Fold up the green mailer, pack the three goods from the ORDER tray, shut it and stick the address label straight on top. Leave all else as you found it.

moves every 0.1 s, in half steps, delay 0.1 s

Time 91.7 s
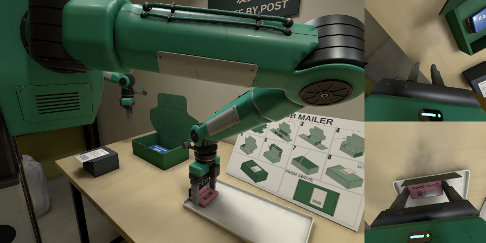C516 R519603398500600500563500578090e552498326 L427573523500600500502500400030e341484537

R493414507500504500500e502456488
R487412518500512500500e503458505
R474430544500526500500e509474538
R459454570500540500500e512496578
R447474590500552500500e511512606
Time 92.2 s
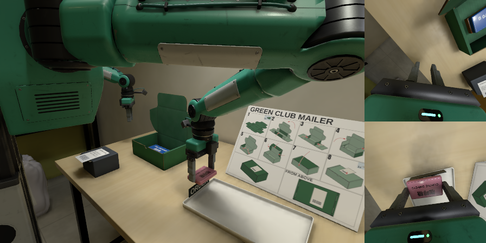C516 R516584403500600500570500571090e553488326 L427573523500600500502500400030e341484537

R439484600500560500500e504524621
R436490602500562500500e495530625
R436492602500562500500e488528622
R439490600500562500500
R438490602502562500500
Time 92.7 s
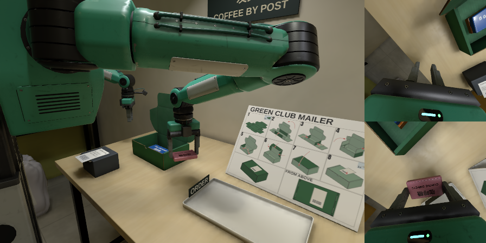C516 R500579430500600499597500524090e553494358 L427573523500600500502500400030e341484537

R438490602502562500500
R438492602502562500500e455524610
R439490600502562498500
R439490600500562498500
R441490599502560500500
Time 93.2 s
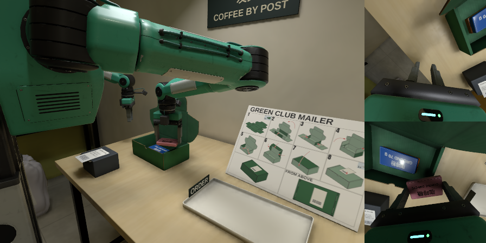C516 R483577458500600499594500467090e542501388 L427573523500600500502500400030e341484537

R447494588502554500500
R462504560502538500500e455512557
R480510533502522500500
R494508511
R500502500
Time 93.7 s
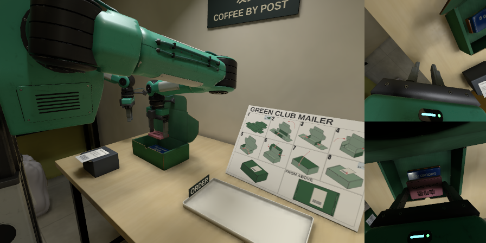C516 R471577478500600499573500431090e529506406 L427573523500600500502500400030e341484537

hold
hold
hold
hold
R499498496
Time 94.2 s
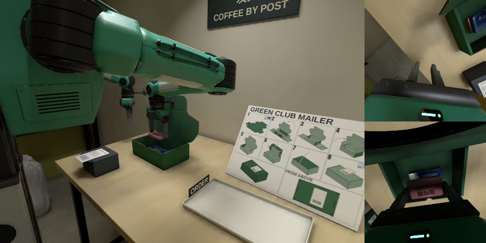C516 R471578479500600500572500431090e529506406 L427573523500600500502500400030e341484537

hold
hold
R501498496
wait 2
R500526498
R502552498
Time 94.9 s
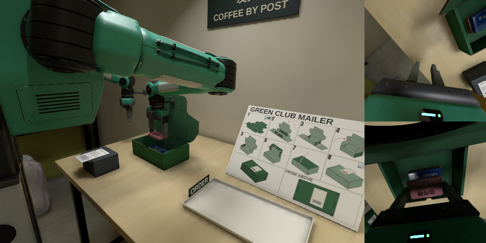C516 R471578479500600500572500431090e529506406 L427573523500600500502500400030e341484537

R503564496
R502560498
R500544498500500498500
R499526496
R498510498
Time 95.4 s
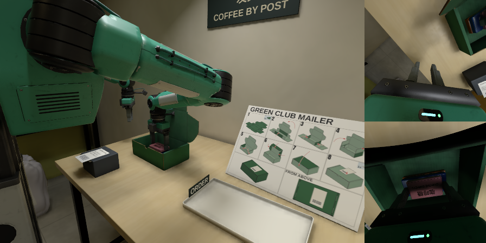C516 R471593479500600500572499431090e526515406 L427573523500600500502500400030e341484537

R501504496
hold
hold
R501502496500500500512 L500490500493520480492
R500500498 L500482500485542461485
R498498498 L496476499482550454500
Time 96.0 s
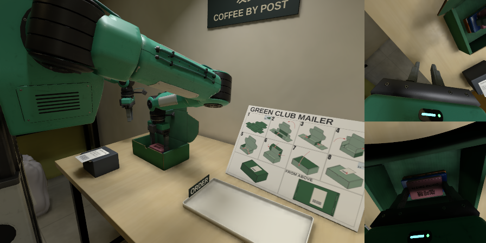C516 R471594479500600500572500431090e526516406 L427572523506600498496498400030e337484535

R498492498e502490502 L496476499482550454494
R501468496e506480503 L502476500482550452500
R502438498500498500505e512466502 L510474502481550452491
R501408496500490500500e516450503 L526474505479546449500
R501392494500480500489e518438501 L547474509477540449500
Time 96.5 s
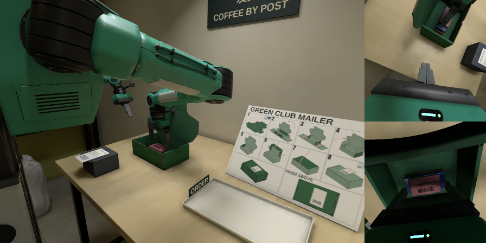C516 R471587479500600500572500431102e527511406 L428566524540586469449493414000e320487524

R504396491500460500500e519438497 L580480517474528452500
R508408487500444500492e517442495 L608484522473516458500
R509420485500438502500e516446493 L606490522475506469500
R507424485500436502492e511452494 L585492516482502478500e579518535
R505426485500436500500 L544492504490500488500e538522515
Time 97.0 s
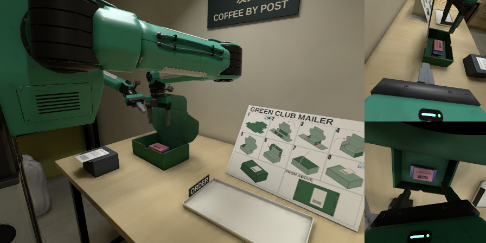C516 R473562477500600500594500465083e533495404 L449563530559556442431499428000e339486536

R503426484500436500492 L511496496e511512504
R503426484500436500500 Le502504500
R507428485500436500492
R510428488500436500500
R514428492500436500493
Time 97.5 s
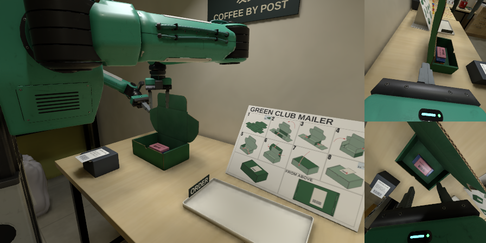C516 R474542473500600500597500525059e536483401 L455562531562550439430499428000e343489538

R521432506500438500500
R528440524500444500500
R540462548500460500500
R548486568500480500500
R548500568500492500500e475500534
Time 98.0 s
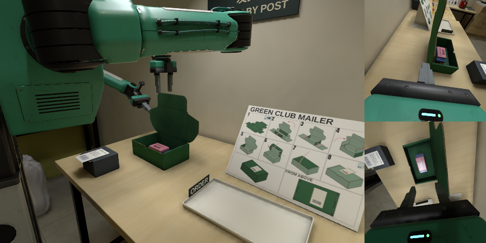C516 R482526478500600500572500570052e536476401 L455562531562550440430499428000e343489538

R538504556500498500497e479498527
R521502530500500498497
hold
hold
hold
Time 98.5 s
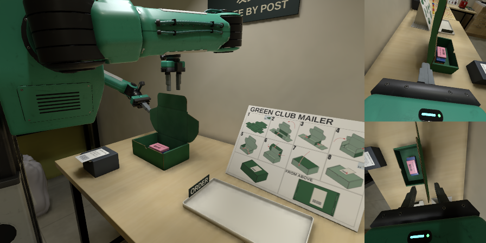C516 R490527491500600499569501572049e531476407 L455562531562550439430499428000e343489538

hold
hold
hold
hold
L499496494
hold
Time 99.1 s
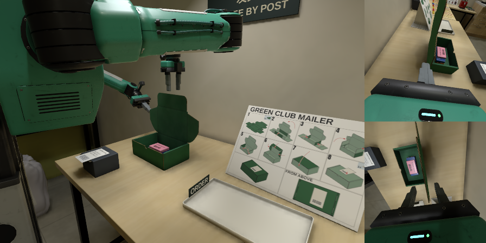C516 R489527491500600499569501572049e532476407 L455562531562550439430499428000e343489538

L499496496
hold
hold
R501528496500502502491
R501558494500502502478
R501572494
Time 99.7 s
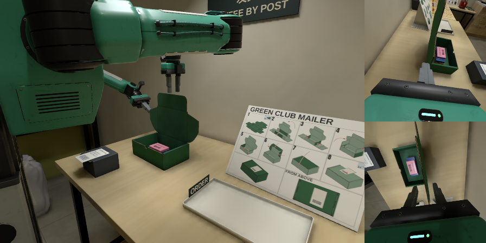C516 R490531490499600499570502571031e532477406 L455562530562550440430499428000e343489538

R499568494500500500493 L503498494
R499552496 L513502474
R499532496500500500490 L525506452500500502511
R499514496 L527506442498502502500
R499504496500500500490 L521504443498502500529
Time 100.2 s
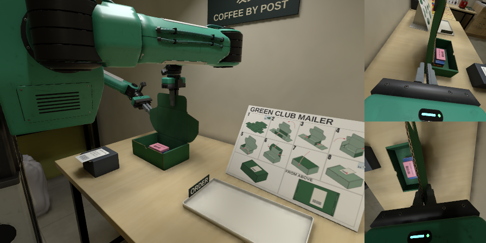C516 R490545490499600498570502571010e532487406 L459563524562550439430498428011e345489538

R500500498 L512502447500500500500
R500500498 L508498447500500500522
L519498441
L532498435500500500487
L547498442e541518512
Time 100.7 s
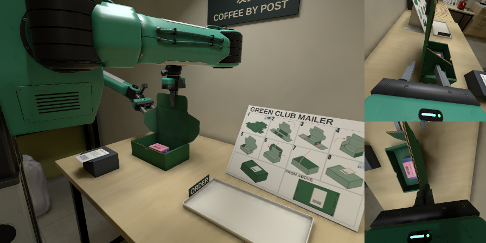C516 R489545490499600498569502572003e532487406 L463563510562550439430498428052e347491539

L555498455500500500472e547530511
L548498472
R496500499 L534498484500500500487
L519498495
L507498497500500500494
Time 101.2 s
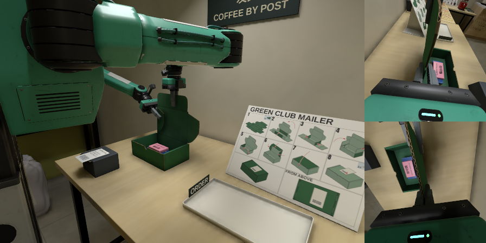C516 R490545490499600498570502572003e532487406 L474563502561550438430498429011e357495541

L502498500502500500489
hold
L502498500
hold
hold
R498478498500502500524e500484500
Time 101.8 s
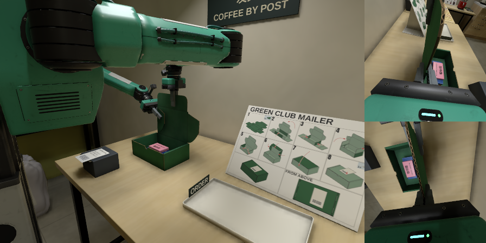C516 R490545490499600498570502572003e532487406 L475564502560550438429498429009e358495542

R494458497500502500531
R477452494
R460468486500500500511
R451482481
R450496474
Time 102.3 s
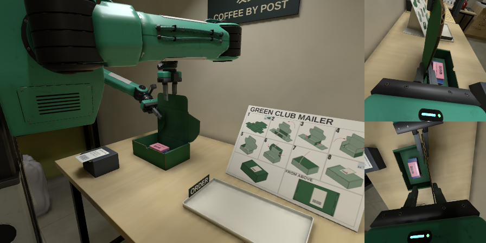C516 R484538488499600498570502571041e531482407 L475564502561550438430498429009e358495542

R452520465
R455544459
R467566467e503532496 L506496501
R482580478
R497574493 L504496499498496500500
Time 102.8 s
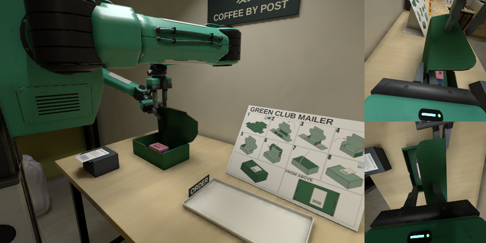C516 R474547481500600499570501571040e531486407 L475564502560550438429499430009e358496542

R508554503500500502503
R516504503
R527454499499500504492
R542418494506500509500
R553404487515500517491e546468437
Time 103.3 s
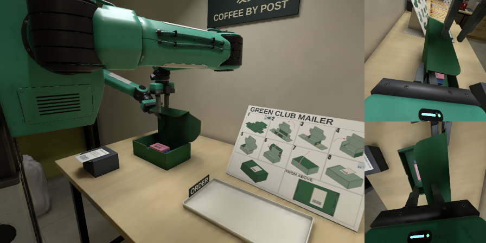C516 R478548482498600499570502571035e532489406 L475564502561550439430498428009e358496542

R565420478524502523500
R577448470529502528490
R591488458532500534500
R603518452536500537492
R608534447538502538500
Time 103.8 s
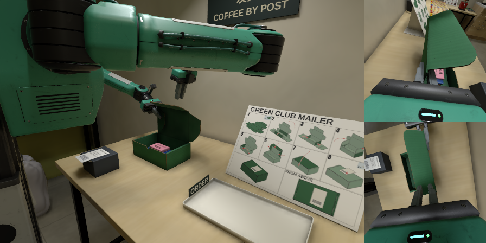C516 R499535475472593524570502572007e548491379 L475563502561550439430498429009e357496542

R605538448538502538494e509590353
R585552459538502538500e491586384
R562568473538502536500
R528586491535502533500
R501590504527500527500
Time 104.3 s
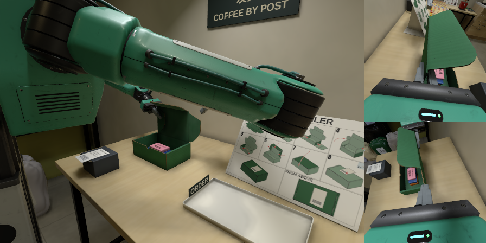C516 R522549465445564553570502571000e549516343 L475563502561550439430498428009e357495542

R473572511519500518500
R457542512511500508529
R440542505
R447508502500500500540
R437500509500500500531e500500510
